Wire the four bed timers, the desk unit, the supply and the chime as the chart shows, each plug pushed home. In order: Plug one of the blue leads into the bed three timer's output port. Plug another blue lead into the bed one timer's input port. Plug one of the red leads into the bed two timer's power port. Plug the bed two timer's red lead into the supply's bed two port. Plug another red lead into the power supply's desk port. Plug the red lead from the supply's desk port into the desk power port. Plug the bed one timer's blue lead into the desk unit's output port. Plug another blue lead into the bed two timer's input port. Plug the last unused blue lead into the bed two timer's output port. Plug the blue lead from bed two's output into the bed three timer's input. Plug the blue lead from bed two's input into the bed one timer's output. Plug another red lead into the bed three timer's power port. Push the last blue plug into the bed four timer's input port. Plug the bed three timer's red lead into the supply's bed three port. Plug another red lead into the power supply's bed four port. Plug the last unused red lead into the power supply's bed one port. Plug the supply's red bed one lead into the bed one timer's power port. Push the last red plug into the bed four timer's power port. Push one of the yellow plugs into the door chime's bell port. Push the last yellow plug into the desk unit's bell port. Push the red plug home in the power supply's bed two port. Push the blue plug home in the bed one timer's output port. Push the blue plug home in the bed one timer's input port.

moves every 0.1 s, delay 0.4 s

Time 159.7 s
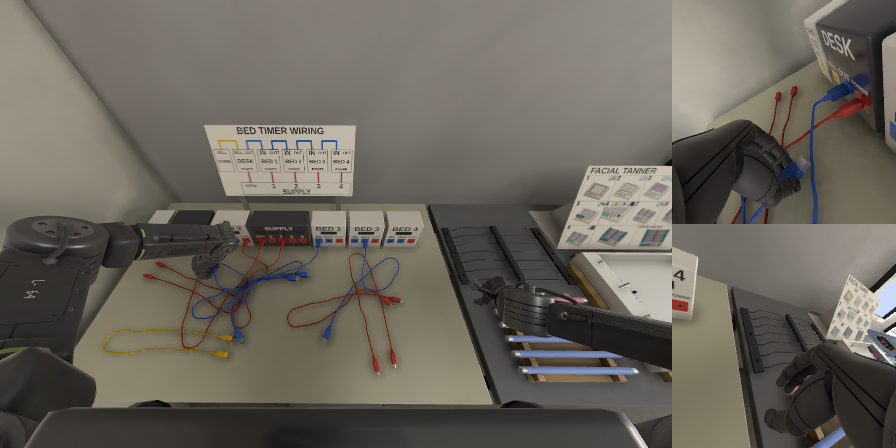C550 R593642308491599510571500570027t513519604i517559605m503559605r489559602l477562591e626556244 L396663344497599514598500522010t513473604i517450605m503451606r489456602l476455592e397568296 E500550

L500501504
L500500500501502500500t502474489
hold
hold
hold
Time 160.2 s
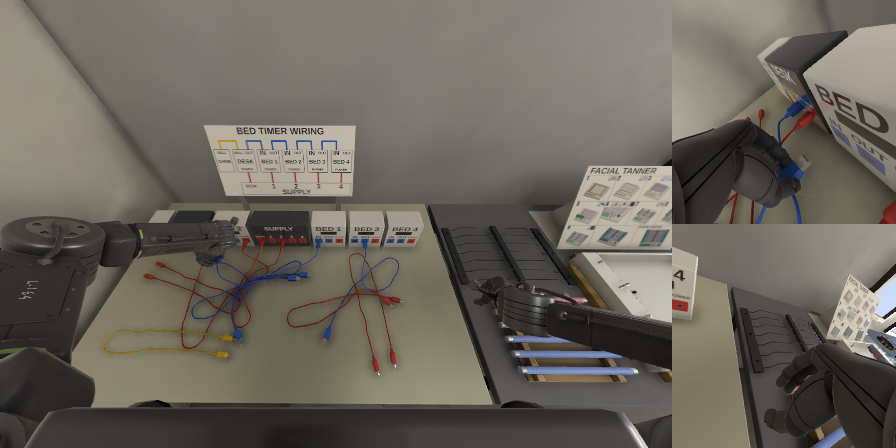C550 R592642308491599510571500570027t513519604i517559605m503559605r489559602l477562591e626556244 L398662353501599513600500491010t513473604i517450605m503451606r489456602l476455592e396568295 E500550

L499501506499503500500
L499502513497505500500
L499502520497506500500
L499502524497506501500
L499501523498505501500
L499500520
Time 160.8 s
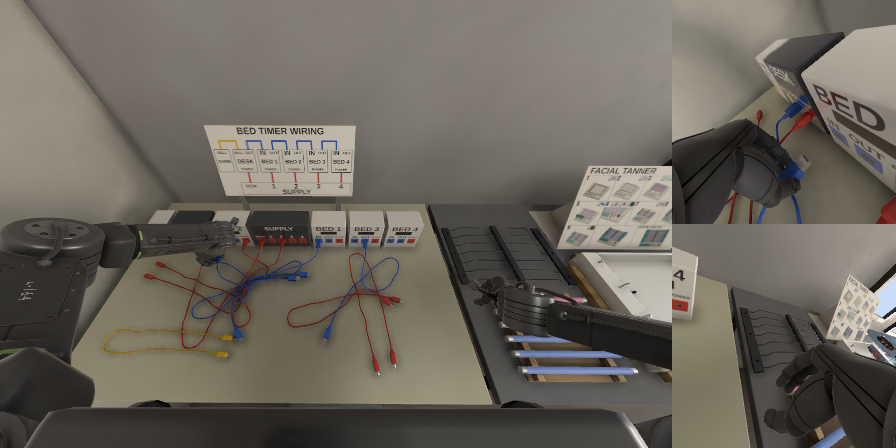C550 R592642308491599510571500570027t513519604i517559605m503559605r489559602l477562591e626556245 L398663354502599514599500489010t513473604i517450605m503451606r489456602l476455592e396568295 E500550

L500500515t501474489i500518493
L500500510
L500500508
L499499506i498516493m501511494r501504498
L499499504
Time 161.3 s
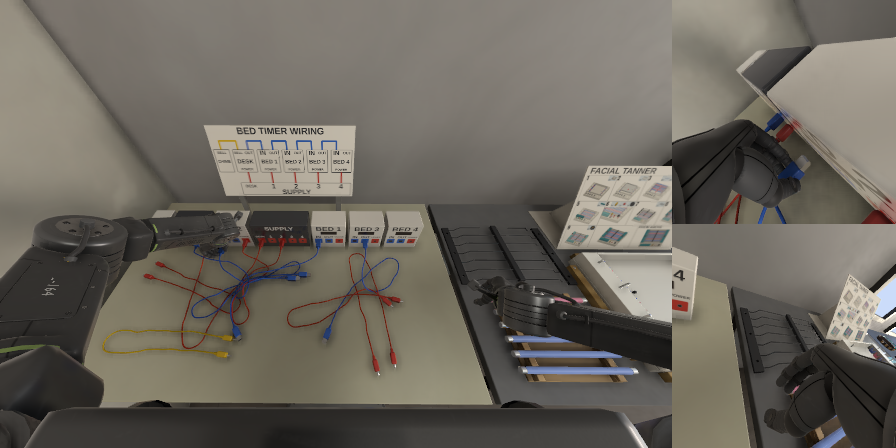C550 R592642308491599510571500570027t513519604i517559605m503559605r489559602l477562591e626556244 L398664362502600510598500482010t513473604i517450605m503452606r489456602l476455592e402571298 E500550

Lt505469486i497516493m500511495l500502500
hold
hold
hold
hold
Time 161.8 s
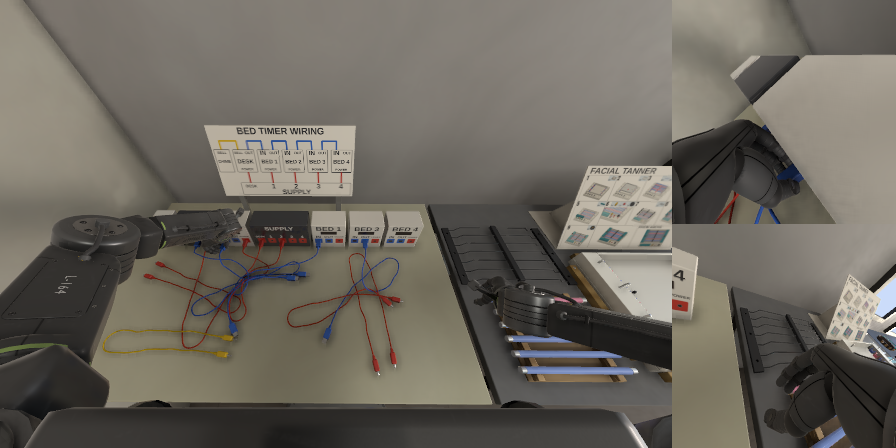C550 R592642308491599510571500570027t513519604i517559605m503559605r489559602l477562591e626556245 L398664365501600509598500482010t511474604i520452605m504452606r489456602l476455592e404573300 E500550

L500499498
L501499496
L501499495
L501499496
L500498500i499518492r500501499
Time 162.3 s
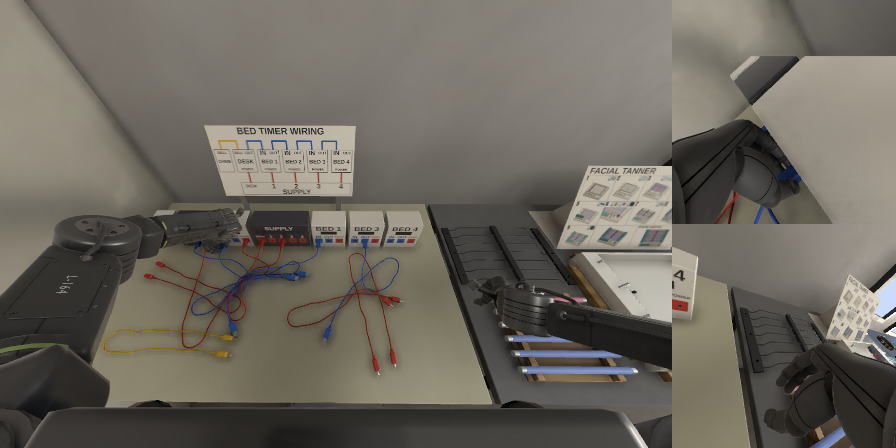C550 R592642309491599510571500570027t513519604i517559605m503559605r489559602l477562591e626556245 L398664366501600509598500482010t511474604i517451605m502452606r490457602l476457592e405573300 E500550

L500498503
L500499504
hold
hold
hold
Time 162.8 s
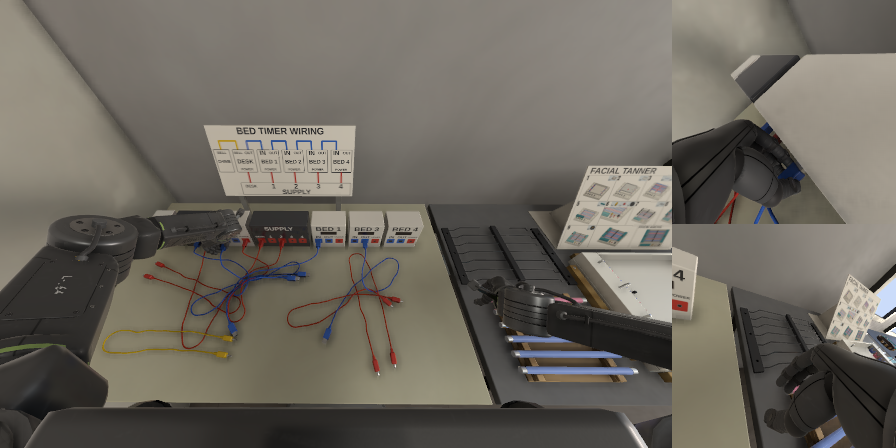C550 R592642308491599510571500570027t513519604i517559605m503559605r489559602l477562591e626556244 L398663365502600510598500482010t512474604i517451605m503452606r490458601l476457592e404572299 E500550

hold
L500499498
L499499496
L498499496
Lt503469486r500501500
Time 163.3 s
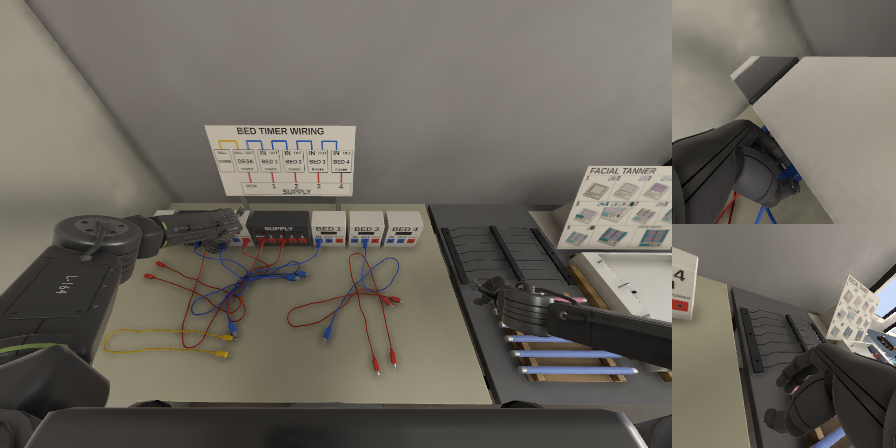C550 R592642309491599510571500570027t513519604i517559605m503559605r489559602l477562591e626556245 L398664366501600509598500482010t511474604i517451605m502452606r490457601l476457592e405573300 E500550

L498500500
L498499503
hold
hold
hold
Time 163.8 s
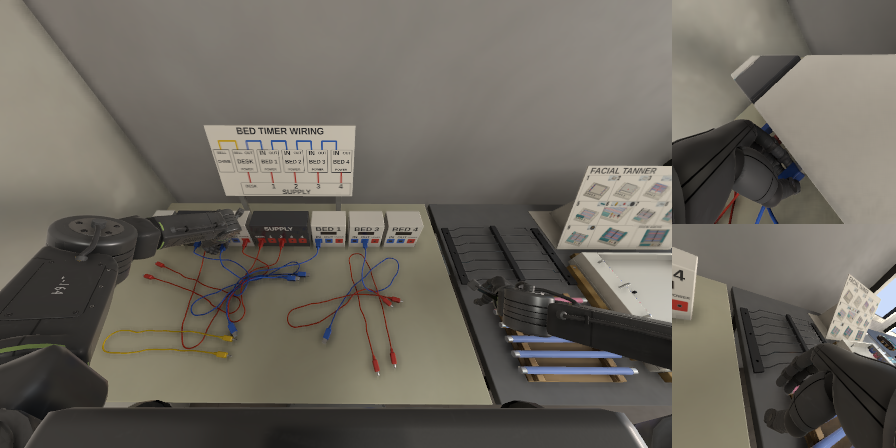C550 R592642308491599510571500570027t513519604i517559605m503559605r489559602l477562591e626556244 L398663365502600510598500482010t512474604i517451605m502452606r490457601l476457592e404572299 E500550

hold
hold
hold
L501499503t505463480i499522489m502514493r501503499
L501500506t505461478i499523489
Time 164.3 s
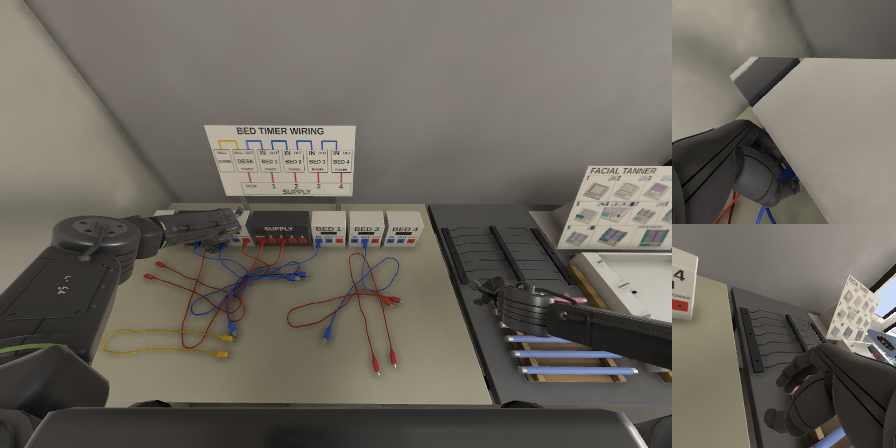C550 R593642308491599510571500570027t513519604i517559605m503559605r489559602l477562591e626556245 L397664366501600510598500482010t511474604i517451605m502452606r489457601l476457592e404573300 E500550

L501500509
L502499509t507460477r500504498
L502499509
L502499509
hold
hold
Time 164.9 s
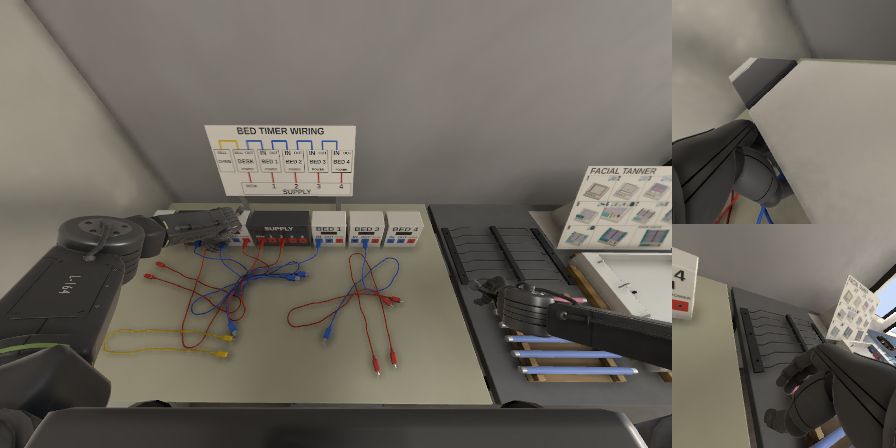C550 R593642309491599510571500570027t513519604i517559605m503559605r489559602l477562591e626556245 L397664367501600509598500482010t511474604i518451606m507452606r490457602l476457592e406574301 E500550

hold
hold
L503499507
L504499509
hold
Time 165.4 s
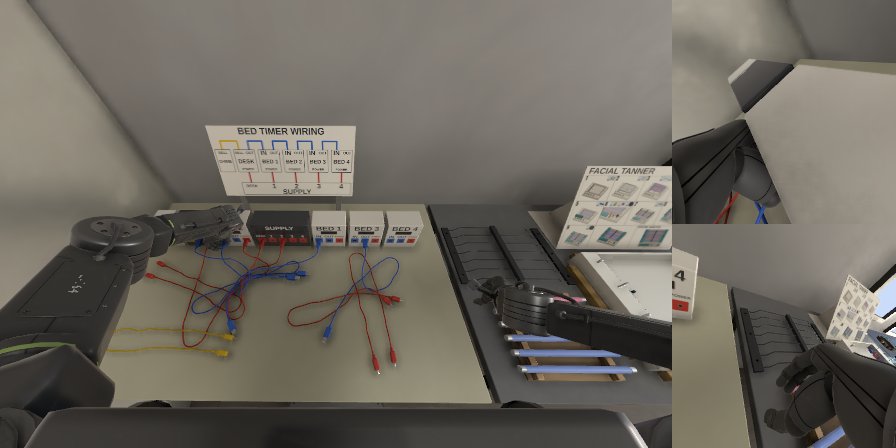C550 R592642309491599510571499570027t513519604i517559605m503559605r489559602l477562591e626556246 L397664370501600510598500483010t512474605i518451605m507452606r489458601l476457592e408575303 E500550

hold
hold
hold
L503500503t506462480i499521491m497513494r501501500e500495502
L503500498t503478492i500509496m497505497r500495501l499494501
L503500497t501499499i500495499m498493499r499486502l500486501
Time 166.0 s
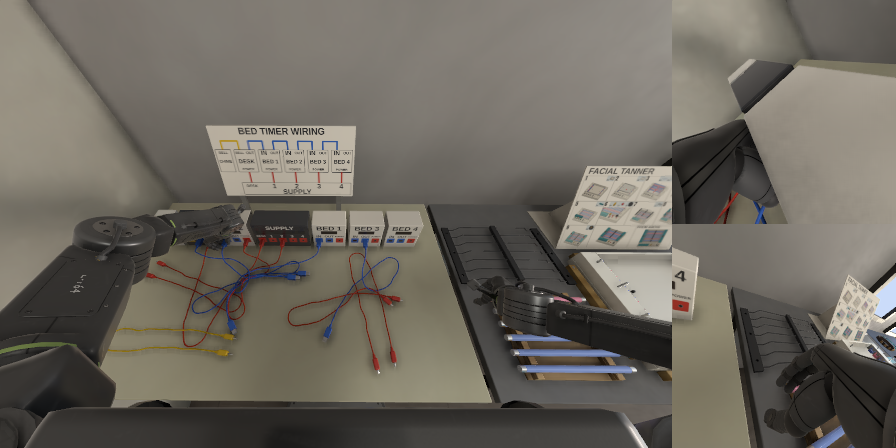C550 R593642309491599511571499570027t513519604i517559605m503559605r489559602l477562591e626556247 L398664370501599510599501483010t512474604i517451605m507452606r489459601l476457592e409575303 E500550

Lt501507500i501491499m499493498r499484501l500483500
L502499499500501500500t501509500i501491499m499490499r500488500l501488499
L501497499t501509500i501492500r501493500l501493499
L500494499t500503500i501493500m500496500
L499490498m500499500
L500486498501502500500i502496500
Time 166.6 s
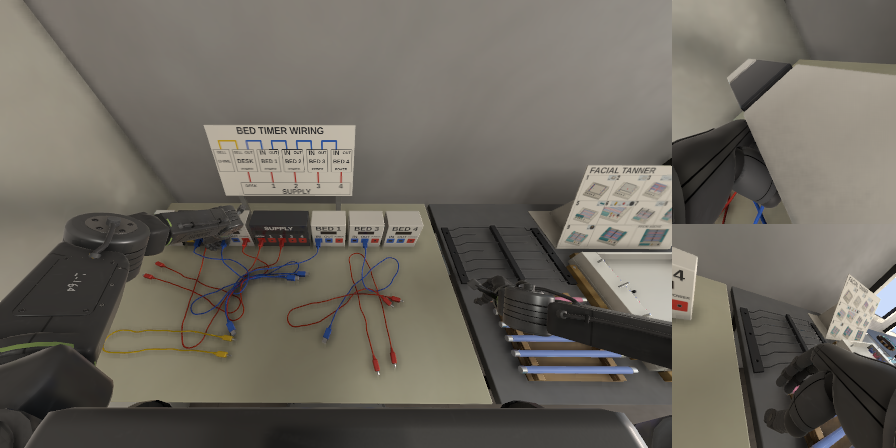C550 R593641309491599510571500570027t513519604i517559605m503559605r489559602l477562591e626556245 L398663368502599510598500482015t512474604i517446605m504447605r489447602l476446593e407573302 E500550

L503482497501504500500i502497501
L513477493501510499500
L526474488500518499500i501499501
L543479481500528499500i501501500
L556487476500537500500i500502500
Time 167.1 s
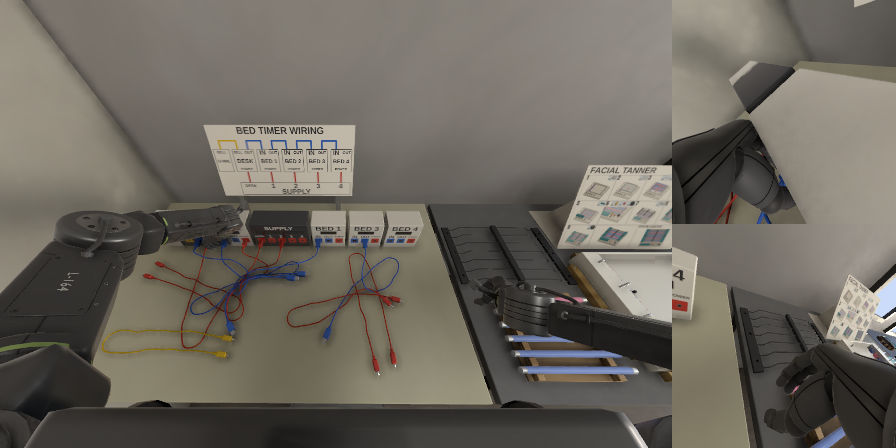C550 R592641309491599510571500570027t513519604i517559605m503559605r489559602l477562591e626556244 L399661368502599511598500482029t513481604i517439605m503440605r490440602l477439592e405571301 E500550

L564494472500542500500i499503499
L568497471501545499500
L570499470500546499500i499502500e491503491
L570499470500547499500e493507492
L571500470500547499500e498508496
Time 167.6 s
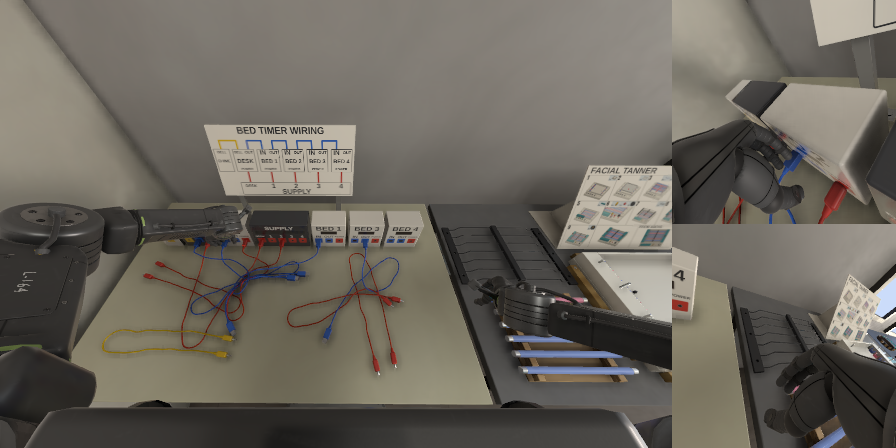C550 R593641308491599510571500570027t513519604i517559605m503559605r489559602l477562591e626556244 L410653363505599511590500457029t513481604i519438606m503440605r490440602l477439592e397563297 E500550

L570502471500547498500e502504501
L567510472500545498500e510507507
L562519473500541498500e515511510
L549523478500533499500
L535522483500524499500
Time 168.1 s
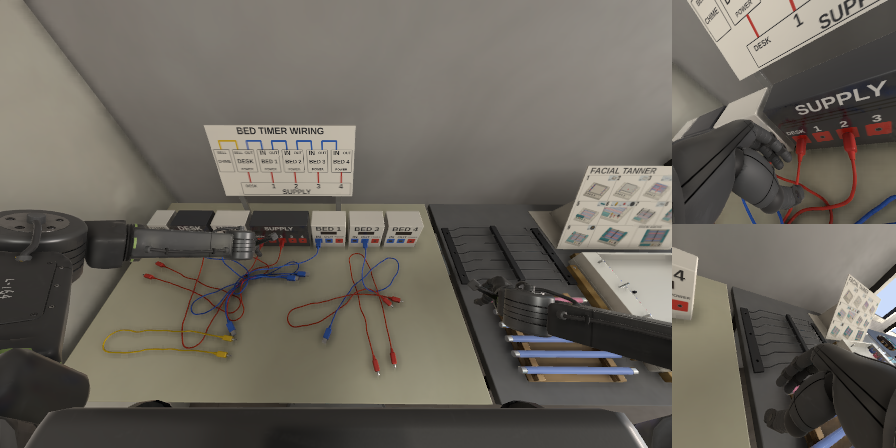C550 R592642309490599510571500570027t513519604i517559605m503559605r489559602l477562591e626556245 L437653352510599506549500413028t513481604i518440605m503440605r490440602l477439592e394564295 E500550

L520515490500514499500
L510508494500507499500
hold
hold
hold
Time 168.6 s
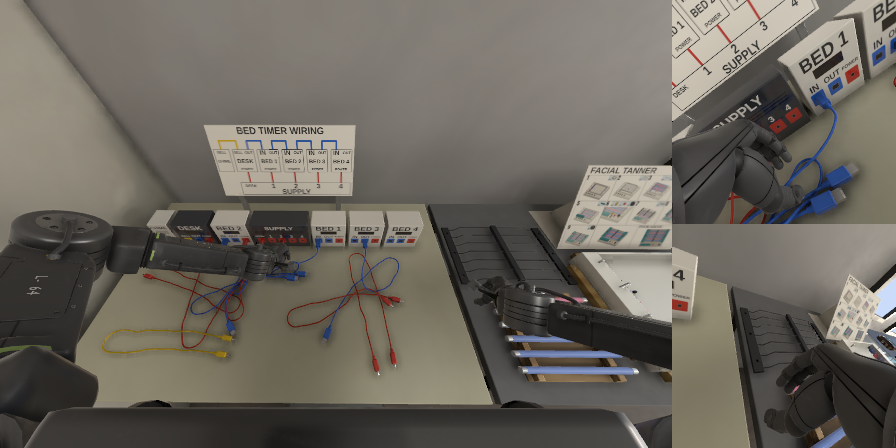C550 R592642309490599510571500570027t513519604i517559605m503559605r489559602l477562591e626556244 L459659343513599500500500400028t513481604i518441605m503440605r490440602l477439592e399568297 E500550

hold
L505500499
L511500498
L517502497
L519506497
L520512497
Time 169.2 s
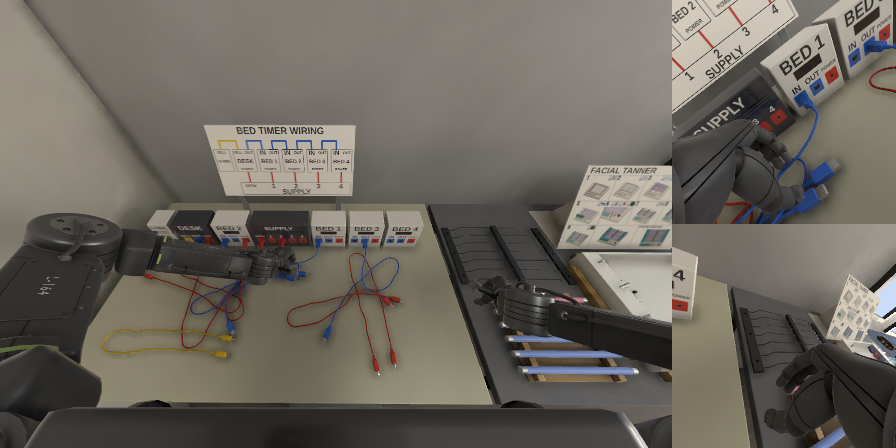C550 R592642309491599510571500570027t513519604i517559605m503559605r489559602l477562591e626556244 L462661342514599499494500400028t513481604i518441605m503440605r490440602l477439592e400569298 E500550

L519517498e520515507
L515520498e518516505
L510520498e516516503
L504517498e510513501
L499512499e506508500
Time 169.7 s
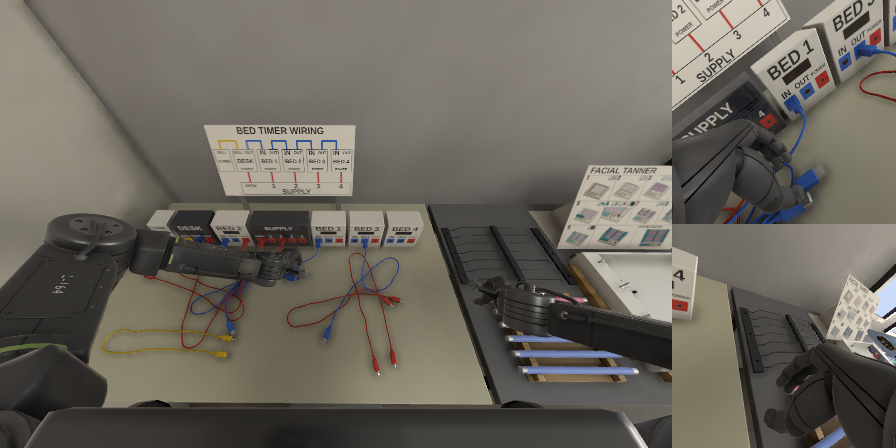C550 R592642309491599510571500570027t513519604i517559605m503559605r489559602l477562591e626556244 L467663341514599499494500400028t513481604i518441605m503440605r490440602l477439592e404572300 E500550

L495507499
L493503499
L492502499m500501500
L492501499
L493501499500499500500
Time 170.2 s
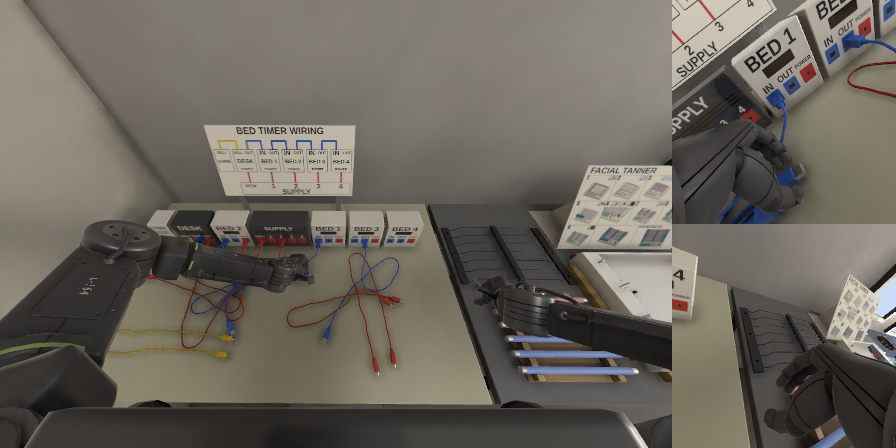C550 R592642308490599510571500570027t513519604i517559605m503559605r489559602l477562591e626556244 L471670341514599499494500400028t513481604i518441605m503440605r490440602l477439592e409577301 E500550

L494501499
Lr499500500
hold
hold
hold
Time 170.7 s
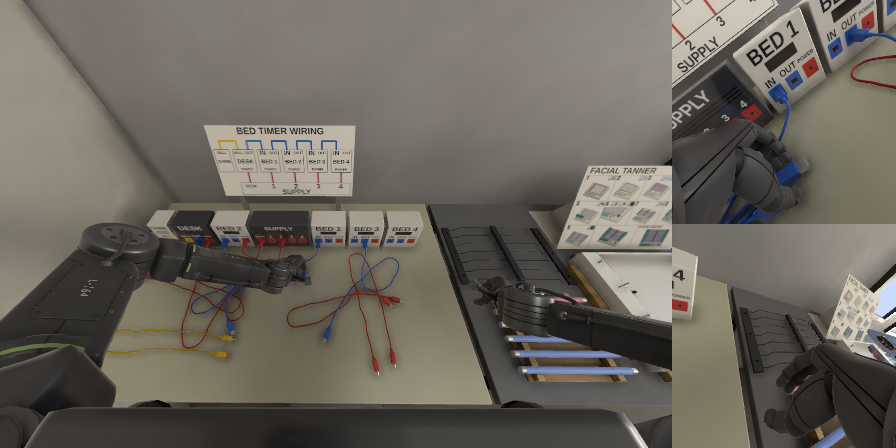C550 R592642309490599510571500570027t513519604i517559605m503559605r489559602l477562591e626556245 L469671341514599499494500400027t513481604i518441605m503441605r490440602l477439592e408578300 E500550

L499501500t500498500i500503500m500502500r500503500l500503500
Lt500496500i500505500m500504500r500505500l500505500
Li500505500m500504500l500505500
Lt500496500i500506500m500504500r500505500l500505500
Lt500496500i500506500m500504500r500505500l500505500
Li500506500m500504500r500506500l500505500
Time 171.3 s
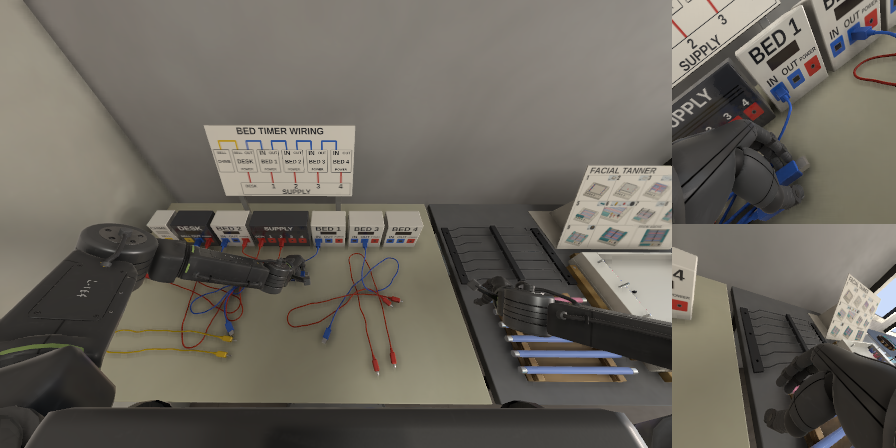C550 R592642309490599510571500570027t513519604i517559605m503559605r489559602l477562591e626556245 L468671341514599500495500400026t513480604i518442605m503442605r490441602l477440592e407578300 E500550

Lt500497500i500506499m500504500r500501500l500505500
L499501498t500501500i500501499m500505500l500505500
L499500498m500505500r500500499l500505500
L499497498t501489497i499507498m500502499r500503499
L499493499t502477492i499513496m501504497
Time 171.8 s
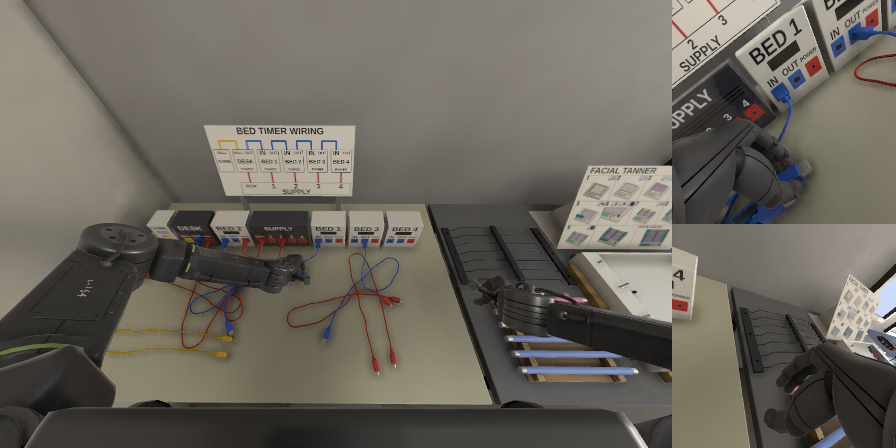C550 R592642309490599510571500570027t513519604i517559605m503559605r489559602l477562591e626556245 L468671341513599500495500400014t513476604i518449606m503448605r490444603l477448592e407578300 E500550

L500487499t503469487i499517494m501506496r500504499
L500480499i499517493r500503499
L500476499r500503499l500501500
L500477499i500519492m500509496e494483503
L499480500l500502500
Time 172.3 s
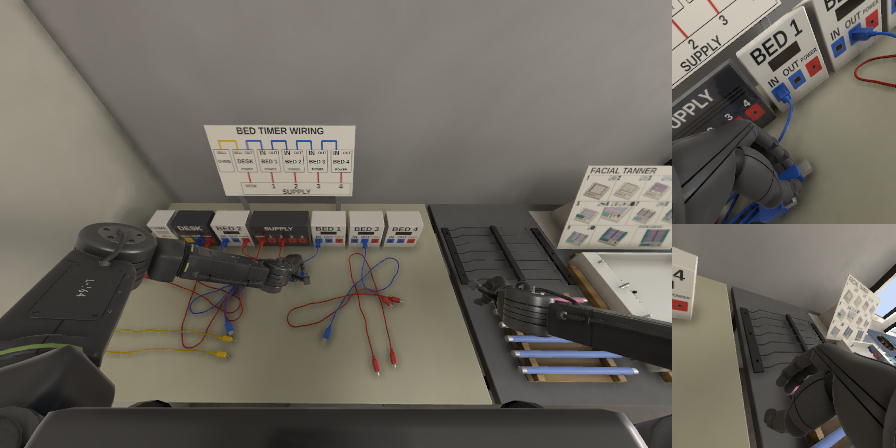C550 R592642308490599510571500570027t513519604i517559605m503559605r489559602l477562591e626556244 L468670341514599499495500400011t513474604i517451606m503450605r490446602l476454592e407577300 E500550

L499487499
hold
hold
hold
L500499499
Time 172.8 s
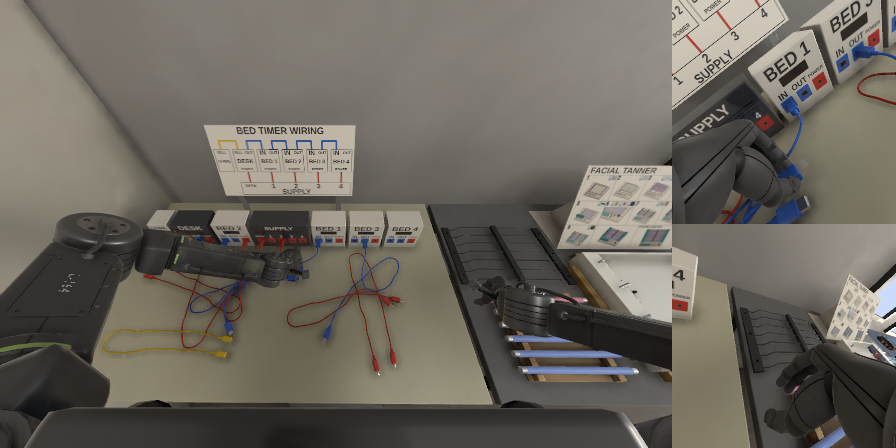C550 R592642309491599510571500570027t513519604i517559605m503559605r489559602l477562591e626556244 L468662341514599499495500400010t513472604i514450606m503450605r490449601l476455592e405572300 E500550

hold
L499498500
L493495505500496500500
L484491513500490500500
L469488525500478500500
L453487535500467500500e492491497
L440490539500458500500e494495497
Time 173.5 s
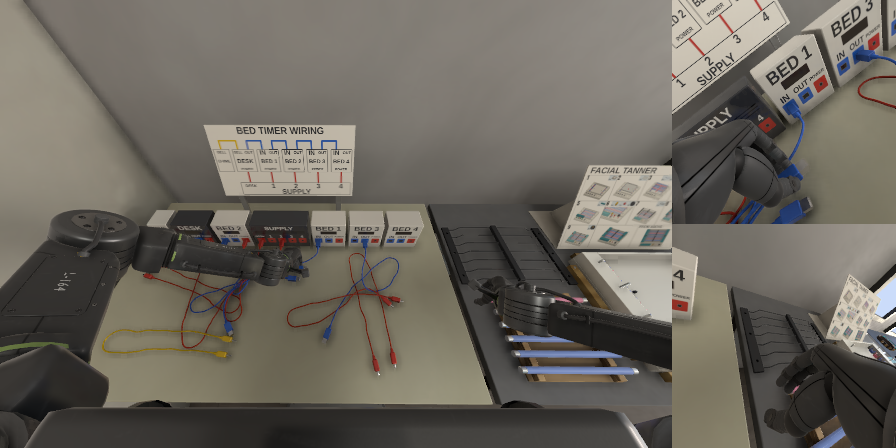C550 R592641308490599510571500570027t513519604i517559605m503559605r489559602l477562591e626556244 L468661341514599499495500400010t513472604i514450606m503450605r490450601l476456592e404571301 E500550

L432494537501452500500e495497497
L428497530501449500500e496503496
L425499520501447501500e496504496
L425499509500446501500e494506493
L425501498500447501500e493505493
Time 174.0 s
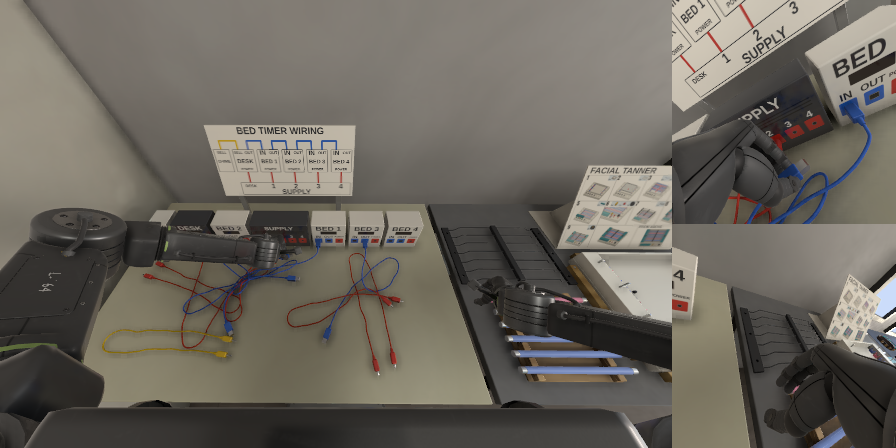C550 R592642309490599510571500570027t513519604i517559605m503559605r489559602l477562591e626556244 L454657353513599504531499405010t514472604i514450606m503450605r490450601l476456592e402568300 E500550

L428505488500449500500e492507491
L434511480500453501500e493509491
L448515479500462501500e495511491
L462515482500473501500e498512494
L478511488500484501500e500508497
